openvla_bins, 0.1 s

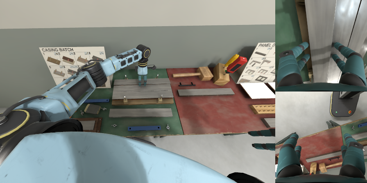R 439 168 280, 0 53 85, -96 -23 14, 112, tips 19 -66 131, 19 66 131, -19 66 131, -19 -66 131. L 33 -79 692, 1 69 73, 3 73 -69, 64, tips 19 40 131, 19 -40 131, -19 -40 131, -19 39 131. Base. Head 16 58. Camera 618, 0 -53 -85

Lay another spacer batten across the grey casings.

128 128 128 128 128 128 255 128 128 128 128 128 128 128 128 128 128 128 128 123 127 121 131 128 128 115 128 123 128 128 133 128 128 133 128 128 123 128 128 128 128 128 128
